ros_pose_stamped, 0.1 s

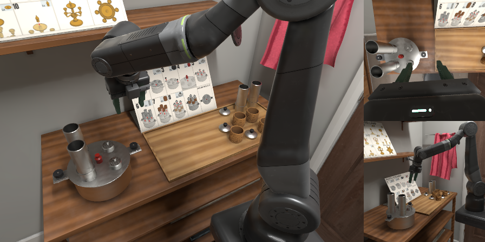R 464 278 305, 27 5 -96, 17 -99 0, 64. Base. Camera -124 322 703, 73 -27 -63, -35 -94 -1
pose: {position: {x: 0.4636, y: 0.2776, z: 0.3052}, orientation: {x: -0.987, y: -0.083, z: -0.139, w: 0.012}}
gripper: {position: 0.0639}
base: {forward: 0.0000, left: 0.0000, turn_left: 0.000}

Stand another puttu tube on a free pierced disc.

pose: {position: {x: 0.4799, y: 0.2269, z: 0.3067}, orientation: {x: -0.986, y: -0.097, z: -0.133, w: 0.013}}
base: {forward: 0.0001, left: -0.0001, turn_left: 0.000}
